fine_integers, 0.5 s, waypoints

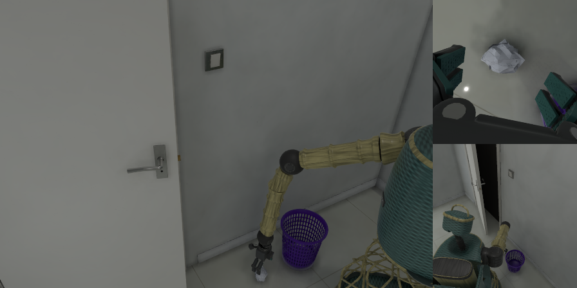R 627 -211 103, 0 0 -100, -37 -93 0, 112. Camera 503 1138 1829, 23 -79 -57, -96 -28 0
62696,-21135,10258,30810,-5952,-31,11190

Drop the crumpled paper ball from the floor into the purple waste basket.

62735,-21036,7538,29354,-11086,39,11194
